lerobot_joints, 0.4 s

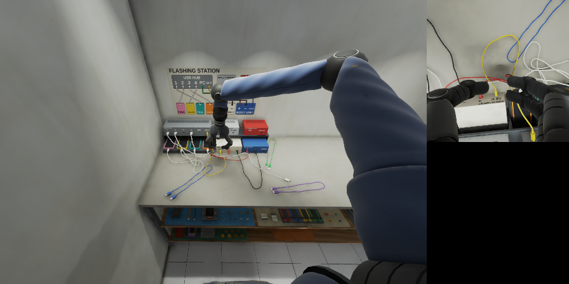R joints 103 31 -114 99 -71 9 87, 787 -149 148, -1 1 -100, 34 94 1, 31, tips 0 -28 159, 15 26 160, -15 26 160. Torso joints 749. Base. Camera 142 -18 754, 75 -11 -65, -15 -99 0
{"j1.pos": 103.4, "j2.pos": 30.9, "j3.pos": -113.7, "j4.pos": 98.9, "j5.pos": -71.4, "j6.pos": 9.3, "j7.pos": 87.0, "grip.pos": 20, "thumb_x.pos": 0.0, "thumb_y.pos": -27.7, "thumb_z.pos": 158.6, "index_x.pos": 15.2, "index_y.pos": 25.6, "index_z.pos": 160.1, "middle_x.pos": -15.2, "middle_y.pos": 26.1, "middle_z.pos": 160.3, "t1.pos": 748.7, "forward.pos": 0.0, "left.pos": 0.0, "turn_left.pos": 0.0}

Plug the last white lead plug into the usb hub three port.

{"j1.pos": 104.2, "j2.pos": 40.9, "j3.pos": -115.8, "j4.pos": 106.3, "j5.pos": -71.0, "j6.pos": 6.1, "j7.pos": 112.8, "grip.pos": 21, "thumb_x.pos": 0.0, "thumb_y.pos": -27.8, "thumb_z.pos": 158.7, "index_x.pos": 15.2, "index_y.pos": 25.8, "index_z.pos": 160.0, "middle_x.pos": -15.2, "middle_y.pos": 26.3, "middle_z.pos": 160.2, "t1.pos": 748.7, "forward.pos": -0.1, "left.pos": -0.1, "turn_left.pos": 0.0}
